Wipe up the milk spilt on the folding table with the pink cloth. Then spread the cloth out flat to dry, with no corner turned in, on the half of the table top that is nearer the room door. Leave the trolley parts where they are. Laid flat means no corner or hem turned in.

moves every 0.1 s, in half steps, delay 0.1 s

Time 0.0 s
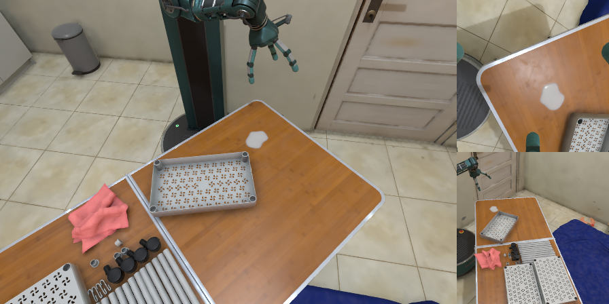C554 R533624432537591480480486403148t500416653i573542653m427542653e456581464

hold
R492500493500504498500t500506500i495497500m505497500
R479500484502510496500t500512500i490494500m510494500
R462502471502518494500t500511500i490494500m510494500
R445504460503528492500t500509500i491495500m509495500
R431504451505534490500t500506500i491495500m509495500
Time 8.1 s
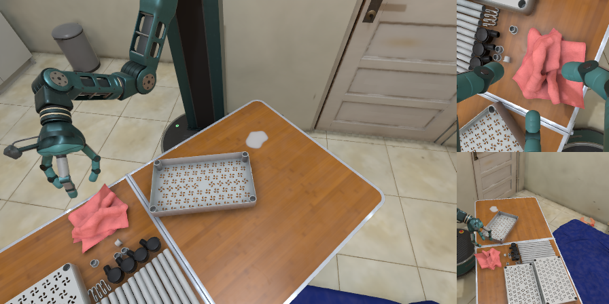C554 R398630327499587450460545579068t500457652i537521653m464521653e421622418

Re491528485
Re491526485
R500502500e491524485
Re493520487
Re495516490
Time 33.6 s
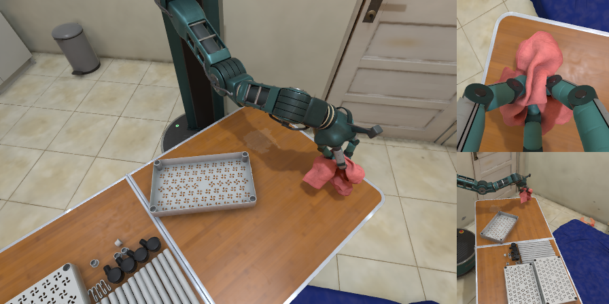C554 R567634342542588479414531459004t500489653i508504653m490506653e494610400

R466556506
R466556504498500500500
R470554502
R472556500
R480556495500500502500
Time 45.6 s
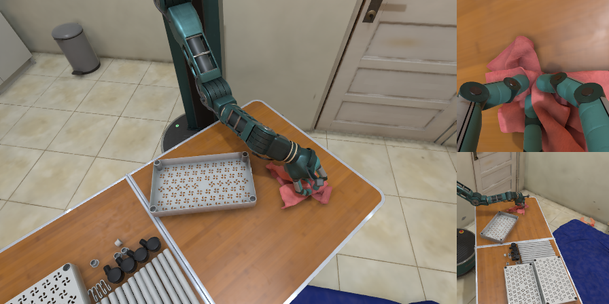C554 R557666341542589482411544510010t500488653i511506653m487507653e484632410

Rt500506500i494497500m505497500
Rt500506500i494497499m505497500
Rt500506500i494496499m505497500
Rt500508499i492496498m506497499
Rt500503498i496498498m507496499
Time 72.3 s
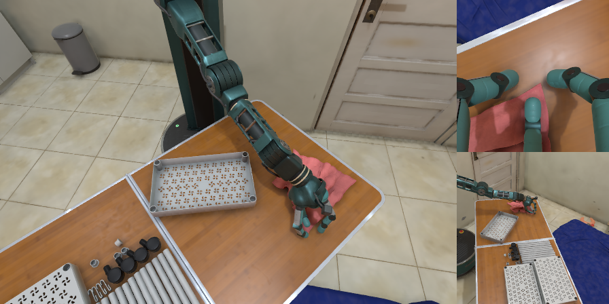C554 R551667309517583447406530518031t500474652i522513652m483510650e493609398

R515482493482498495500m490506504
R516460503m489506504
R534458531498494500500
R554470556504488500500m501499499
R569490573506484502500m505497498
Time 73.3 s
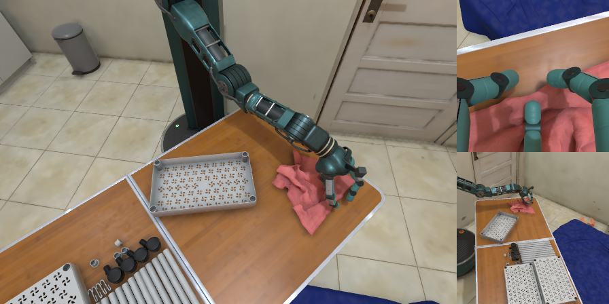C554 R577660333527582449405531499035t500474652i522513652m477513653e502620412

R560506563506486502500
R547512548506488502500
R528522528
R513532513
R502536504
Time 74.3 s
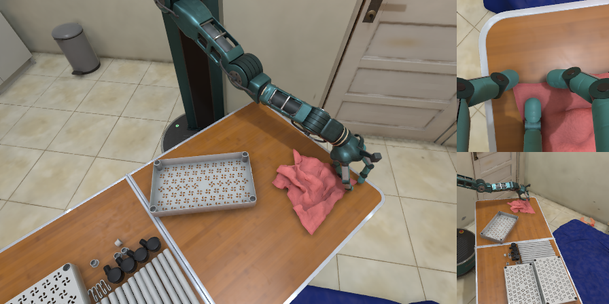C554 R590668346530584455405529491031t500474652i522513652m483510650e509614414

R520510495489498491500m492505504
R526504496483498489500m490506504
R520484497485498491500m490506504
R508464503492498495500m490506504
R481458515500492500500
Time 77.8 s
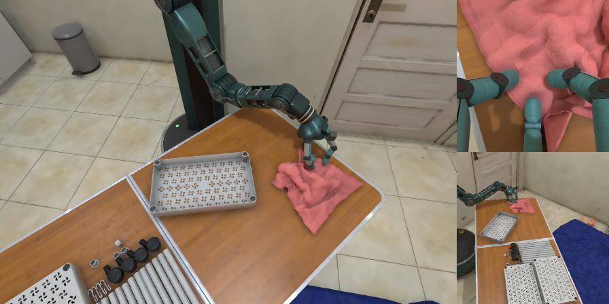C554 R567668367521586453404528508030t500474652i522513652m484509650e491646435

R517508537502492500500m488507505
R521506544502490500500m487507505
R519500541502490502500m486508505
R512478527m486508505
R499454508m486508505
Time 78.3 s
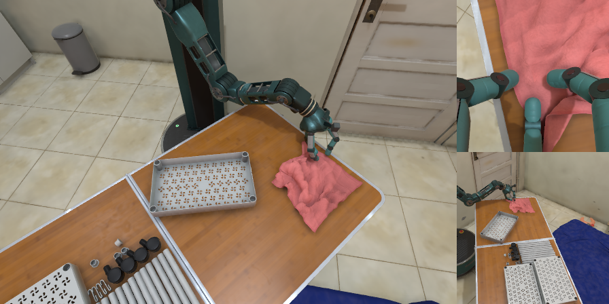C554 R572667376524586455404527501033t500474652i522513652m480512652e492647438

R476448478502496500500
R449458452504492502500m504498498
R431480433506488502500m508495497
R421494424506486504500
R418500420506488504500
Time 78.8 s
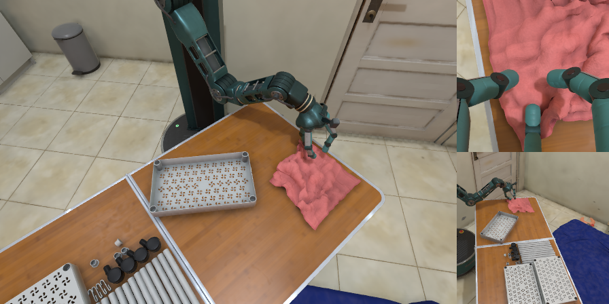C554 R561658366526588459404526495037t500474652i522513652m475515653e488644428

R419500422506488504500m502499499
R423502426506488504500
R431502433506488502500
R446512448506492502500
R462522465504494502500
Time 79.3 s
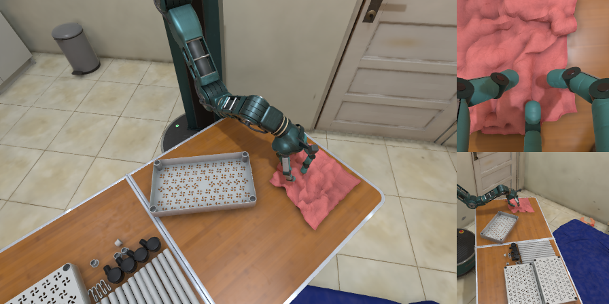C554 R541659347527590467404523486035t500474652i522513652m477513652e480639415

R481532483
R492538493
R498540500
R500534500
R500522500
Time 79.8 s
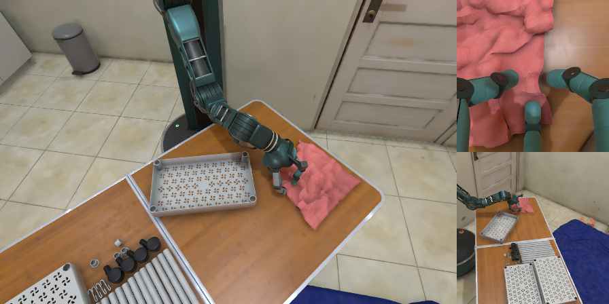C554 R538668344527591468404523485034t500474652i522513652m480512651e478640415

R498514502
R496512502m496502503
R492512501502502502500m494503504
R477510506506504506500m493504504
R465510511509504509500m490506505
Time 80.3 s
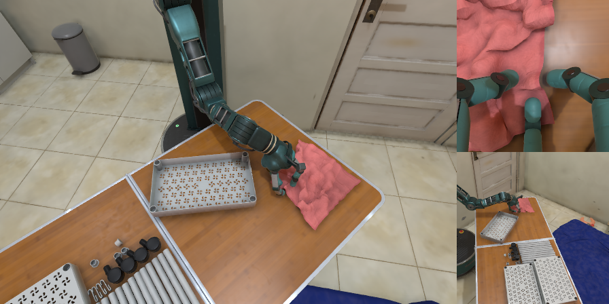C554 R537669344526591468404522485030t500474652i522513652m484509650e477641416

R457510513511506509500m488507505
R455510515513506509500m487508505
R457506515513506509500m486508506
R461496513511506509500m484509506
R473472508508504507500m484509506
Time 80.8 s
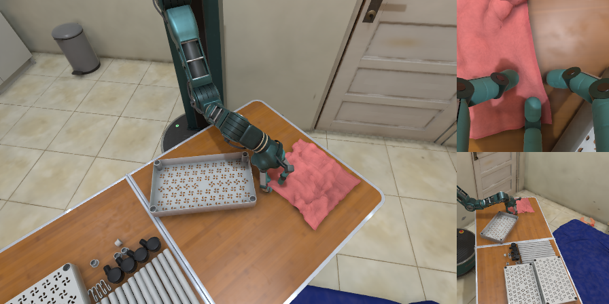C554 R526668348518595476402517492032t500474652i522513652m482510651e474642415

R486448505504502502500m486508504
R492444503505504492500m496502501
R490458505509508481500m506496497
R486472505514512473500m509495497
R484478505516514469500
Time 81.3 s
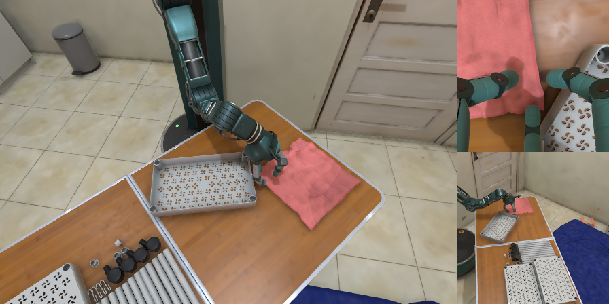C554 R522658349524595481403524498039t500474652i522513652m472516654e471641413

R483482507516514467500m504498499
R483484507516512469500
R486486505514510473500
R490488503512508479500
R494494504507506488500
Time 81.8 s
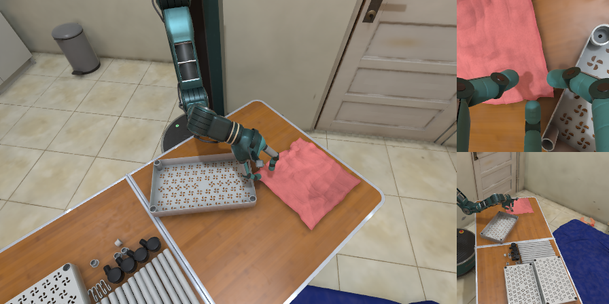C554 R519653351547588490413548513035t500474652i522513652m477513653e464644415

hold
hold
hold
R513502509496496500500
R526504522492490501500
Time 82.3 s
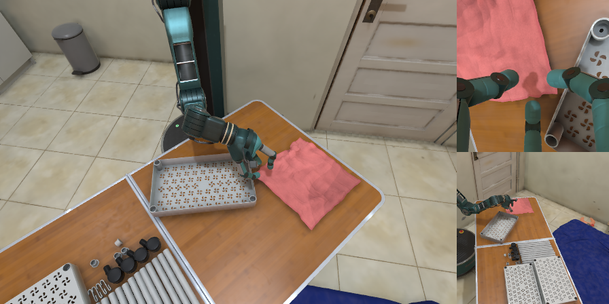C554 R519653351549586491415550515035t500474652i522513652m477513653e463645415

R545508539486484505500
R560510551481480509500
R574514562479476509500
R581514566477474508500
R583514570475472510500
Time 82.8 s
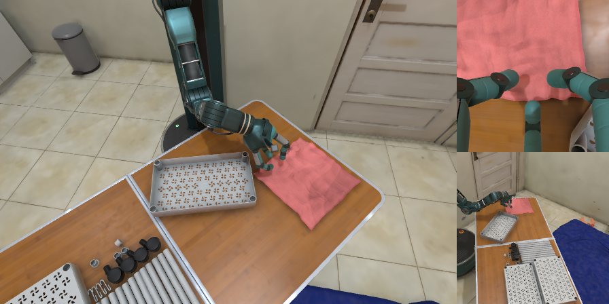C554 R533655363547587486412546493035t500474652i522513652m477513653e471648423

R583514570475472510500
R581516570477472508500
R579516568477472508500
R574514562477474508500
R564514553481478507500
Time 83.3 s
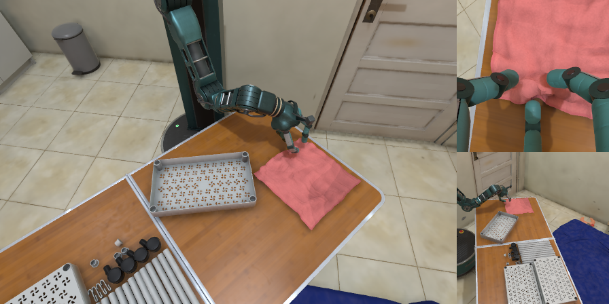C554 R554659381543587478414533462035t500474652i522513652m477513653e481650432

R543522537488486505500
R524530522494492502500
R509538509498496500500
R504536502
R500526500
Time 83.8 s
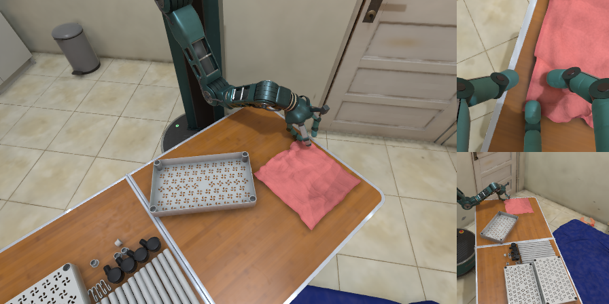C554 R563666388543587475417527452035t500474652i522513652m478513653e482651436

R500518502
Rm495503502
R502510504m492504503
R507510511500498502500m490506504
R511508519500494502500m489506505
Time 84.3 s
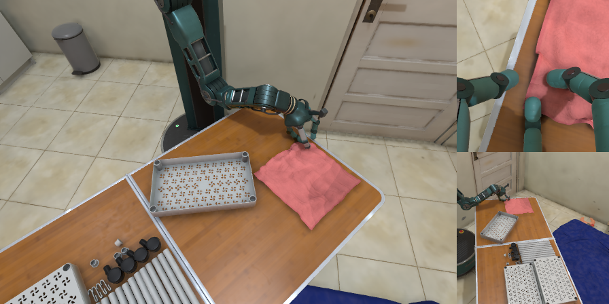C554 R563668389543587475417527451030t500474652i522513652m484509649e482651437

R509496521m487507505
R505480516502496500500m486508506
R495464508506500498500m487508505
R482452497510504497500m491505503
R465456487520510495500m501500499
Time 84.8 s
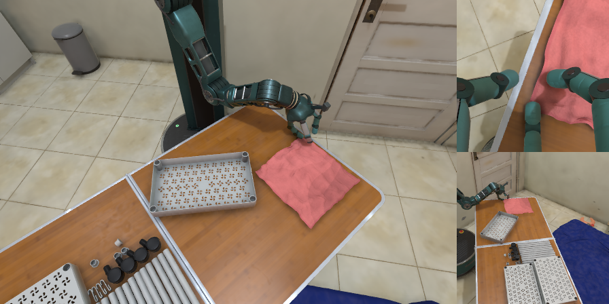C554 R564663392543587478418528450040t500474652i522513652m472516655e483650436

R451470484528516496500m506496498
R443478482532518494500
R441480482534518494500m505497498
R441482482534518494500
R443482480532518494500
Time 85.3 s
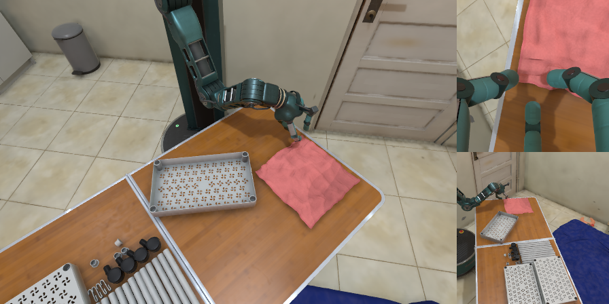C554 R549655388546589497414544474036t500474652i522513652m477513652e477650430

R453486485526514496500
R465488489520510497500
R480494495
R494498498504502500500
hold
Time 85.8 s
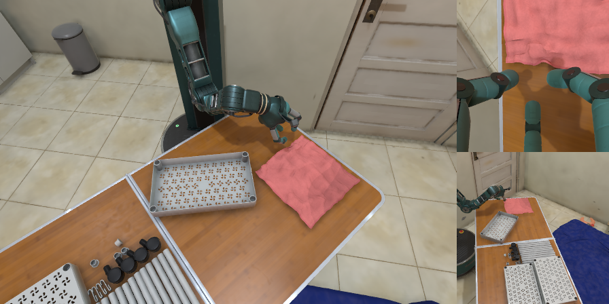C554 R541653386548587506414549488035t500474652i522513652m478513652e473650427

hold
R508504497490498501500
R517510491482494505500
R525516490473492506500
R531518488467492508500
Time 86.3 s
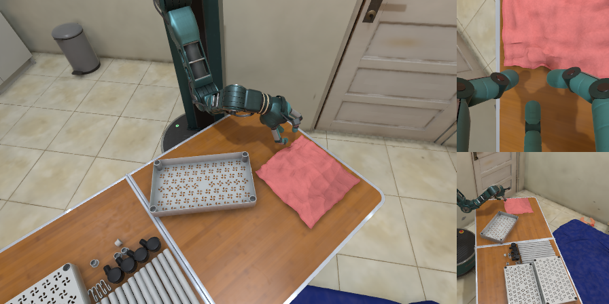C554 R544654384546589500413546482035t500474652i522513652m478513652e475650428

R533520486465492507500
R531520486465490509500
R527522488465490509500
R525522490467492508500
R519528493480496505500
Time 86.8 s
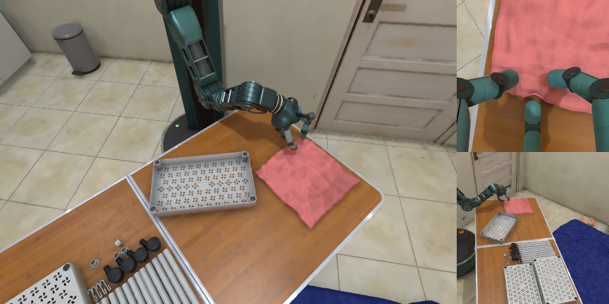C554 R551660380541588476412530463035t500474652i522513652m478513652e479650432

R510534495492498501500
R504538498
R502536498
R500524500
R498516502500500500500m498501501
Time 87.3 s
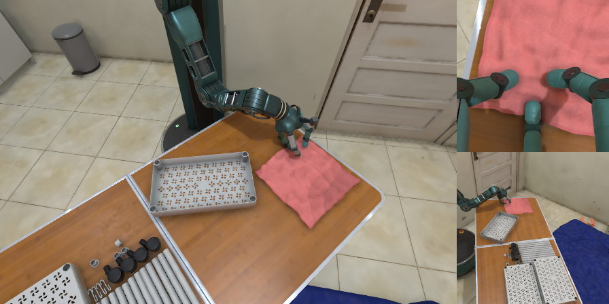C554 R554668379540587471413527459032t500474652i522513652m482511650e478652434

R498512502m495503503
R498510502
R495506508m492505505
R491502513m490506505
R491486511m488507505
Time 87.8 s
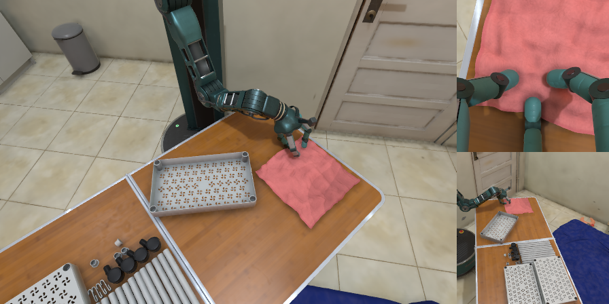C554 R553668380540587471413527459030t500474652i522513652m484509650e477653436

R493468508m488507505
R498462502m490506503
R500466500m499500500
R500480500m504498498
R500492500m506497498
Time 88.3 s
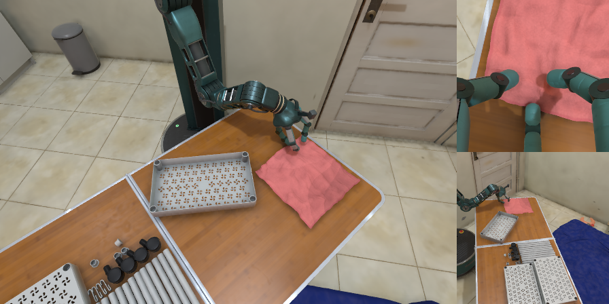C554 R552661381540587471413527459039t500474652i522513652m473516655e479651434

hold
hold
R494488500502502500500t500497500i503502500m498501499
R484472497506506498500t500491500i508504500m493504499
R472452494510510495500t500486500i512507500m488507499
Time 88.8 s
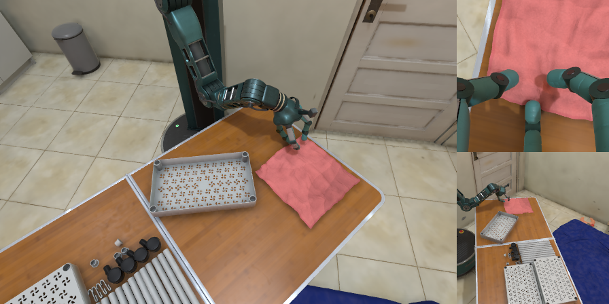C554 R551659381540587472412527461038t500473652i524514652m477514652e479651433

R460440493515512493500t500483500i515509500m485509500
R441436490517516493500t500482500i516509500m484509500
R423440488521520491500t500482500i516509500m483510500
R411452487521520491500i512507500m488507500
R403464489521520491500
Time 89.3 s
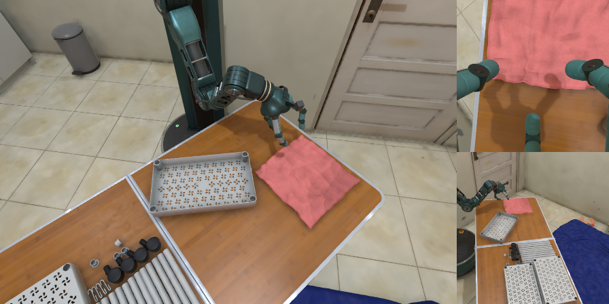C554 R536644379542588479410538478089t500446652i545526652m455526652e473649426

R399472489521520491500
R399474489521520491500
R399476489519518493500
R401476487519518493500
R411478487519516493500
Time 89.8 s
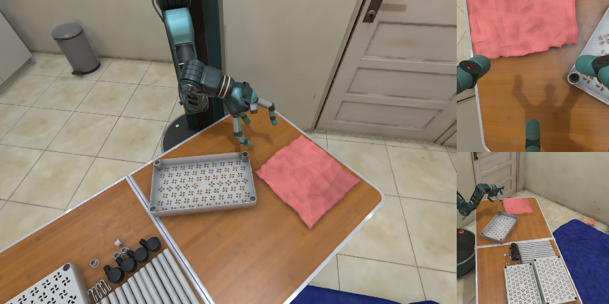C554 R510637376546588487412547501098t500443652i550529652m451529652e459649420

R424480490514514495500
R444486494510510497500
R464490495508508499500
R482496497504504498500
hold
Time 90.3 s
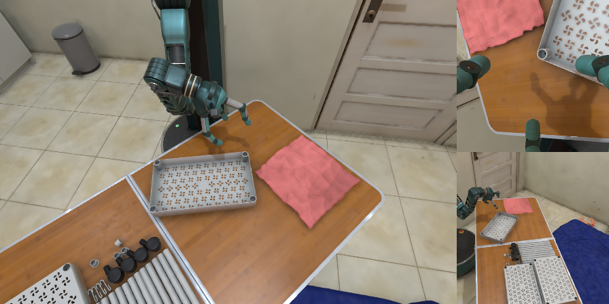C554 R495632375549587491415550515098t500443652i550529652m450529652e452647418

hold
hold
hold
hold
hold
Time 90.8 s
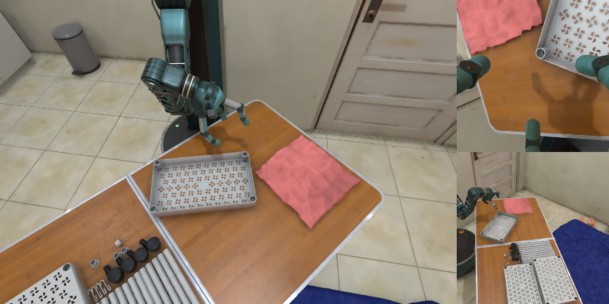C554 R494633375549587491415550515098t500443652i550529652m450529652e451647418

hold
hold
hold
hold
hold
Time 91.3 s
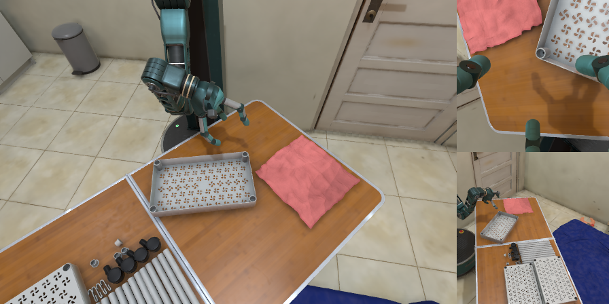C554 R494633375549587491415550515098t500443652i550529652m450529652e451647418

done
